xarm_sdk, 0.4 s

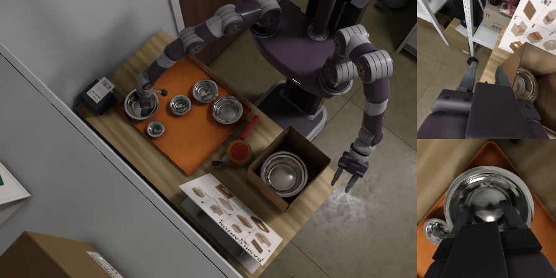R 624 -422 864, 28 -12 -95, -53 -85 -5, 70. L 369 467 1096, 74 19 -65, 26 -97 1, 45. Base. Camera 853 399 2649, -17 -26 -95, -69 72 -7
right.set_servo_cartesian([623.8, -422.1, 864.4, -177.0, -17.3, -33.1])
right.set_gripper_position(636)
left.set_servo_cartesian([368.7, 466.7, 1095.9, 179.2, -49.7, 15.7])
left.set_gripper_position(404)
base.move(0.0, 0.0, 0.0)

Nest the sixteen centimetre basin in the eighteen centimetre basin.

right.set_servo_cartesian([623.9, -421.4, 862.4, -176.7, -17.4, -31.2])
right.set_gripper_position(850)
left.set_servo_cartesian([368.7, 466.9, 1095.8, 179.2, -49.7, 15.7])
